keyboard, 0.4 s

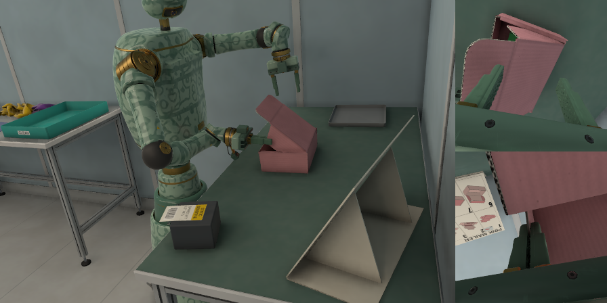R 89 480 1228, 94 9 -33, 33 0 94, 2. L 186 354 1405, 11 99 -4, 97 -12 -22, 70. Base. Camera 595, -4 38 92, 99 12 0

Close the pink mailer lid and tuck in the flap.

R> x2 L> a32 f15 s63 i2 e5 j1
